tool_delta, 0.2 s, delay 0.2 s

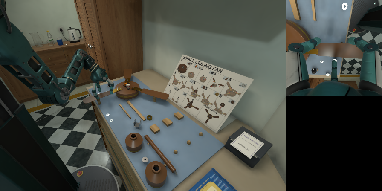R -263 475 702, 4 100 -9, -99 3 -11, 90, tips 0 -50 153, 44 25 153, -52 30 153. Base. Camera 566, -1 58 81, 100 2 0

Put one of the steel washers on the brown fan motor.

R502499481500500500501t500500500i500500500m500500500 B500500500
